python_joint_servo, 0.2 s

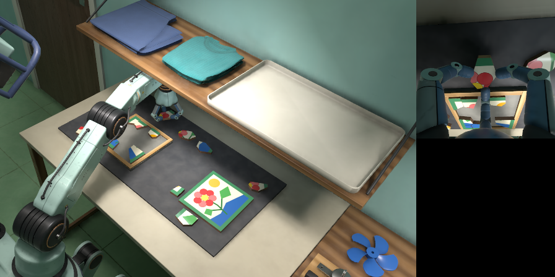R joints -13 41 39 -3 86 137, 647 144 44, 0 1 -100, -55 -84 -1, 40, tips 0 -31 133, 24 13 132, -23 13 132. Torso joints 13. Base. Camera -276 -790 1178, 58 44 -69, 66 -75 7
arm.servo_j([-0.235, 0.716, 0.683, -0.048, 1.502, 2.382])
arm.gripper.move(0.040)
arm.move_thumb(0.000, -0.031, 0.133)
arm.move_index(0.024, 0.013, 0.132)
arm.move_middle(-0.023, 0.013, 0.132)
torso.move(0.013)
base.move(0.000, 0.000, 0.000)

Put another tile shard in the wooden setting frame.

arm.servo_j([-0.235, 0.713, 0.688, -0.048, 1.500, 2.381])
arm.gripper.move(0.025)
arm.move_thumb(0.000, -0.023, 0.129)
arm.move_index(0.014, 0.006, 0.126)
arm.move_middle(-0.013, 0.008, 0.127)
